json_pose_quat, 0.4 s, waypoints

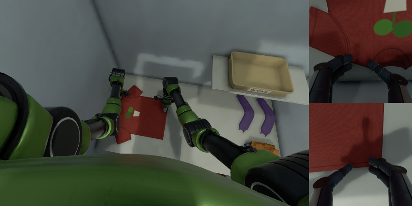R 471 6 48, 7 3 -100, 100 2 7, 35, tips 0 -27 145, 12 25 146, -12 25 146. L 469 329 48, 6 0 -100, -98 17 -5, 35, tips 0 26 146, 12 -26 146, -12 -26 146. Base. Camera 93 13 967, 39 7 -92, 19 -98 0
{"right": {"position": [0.471, 0.006, 0.048], "rotation": [0.014, 0.698, 0.716, 0.034], "gripper": 0.035, "thumb": [0.000, -0.027, 0.145], "index": [0.012, 0.025, 0.146], "middle": [-0.012, 0.025, 0.146]}, "left": {"position": [0.469, 0.329, 0.048], "rotation": [0.020, -0.645, 0.764, -0.019], "gripper": 0.035, "thumb": [0.000, 0.026, 0.146], "index": [0.012, -0.026, 0.146], "middle": [-0.012, -0.026, 0.146]}, "base": [0.000, 0.000, 0.000]}

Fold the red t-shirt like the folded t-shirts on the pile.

{"right": {"position": [0.472, 0.003, 0.018], "rotation": [0.003, 0.704, 0.710, 0.006], "index": [0.012, 0.026, 0.146]}, "left": {"position": [0.470, 0.333, 0.018], "rotation": [0.007, -0.708, 0.707, -0.007]}}
